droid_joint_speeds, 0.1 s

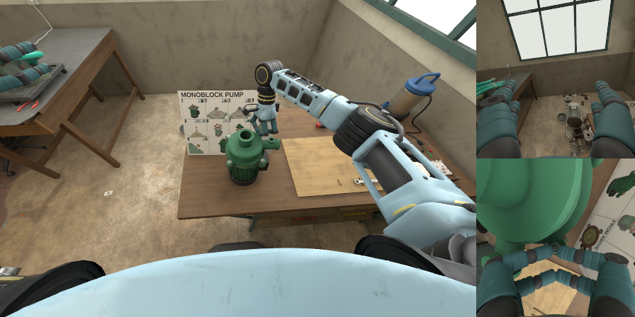R joints 74 19 -75 58 83 -104 20, 526 -133 195, -30 1 -95, 91 31 -28, 3, tips 19 -10 110, 19 9 108, -19 6 108, -19 -6 108. L joints -7 47 47 137 -128 60 -83, 477 426 527, 100 4 -7, 3 -99 -14, 112, tips 19 66 131, 19 -66 131, -19 -66 131, -19 66 131. Torso joints 769. Base. Camera 123 -5 675, 53 -4 -85, -8 -100 0

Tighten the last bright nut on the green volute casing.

[0.03, -0.13, -0.02, -0.23, -0.03, 0.04, -1.73, 0.92, 0.000, -0.010, 0.000, 0.000, 0.010, 0.005, 0.000, 0.011, 0.001, 0.000, -0.011, 0.000, 0.00, 0.00, 0.00, 0.00, 0.00, 0.00, 0.00, 0.00, 0.000, 0.000, 0.000, 0.000, 0.000, 0.000, 0.000, 0.000, 0.000, 0.000, 0.000, 0.000, 0.000, 0.000, 0.000, 0.00]
